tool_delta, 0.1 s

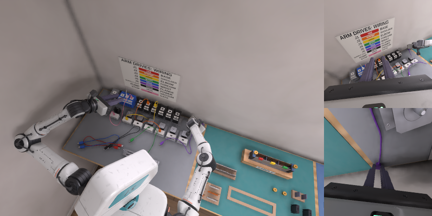R 345 1251 592, 46 81 36, -61 0 79, 17. L -216 839 557, 55 56 62, 75 0 -66, 27. Base. Camera 1274, 2 86 51, 100 -3 0

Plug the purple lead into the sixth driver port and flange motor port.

R494501492500500500483 L498504503500500500511 B500500500
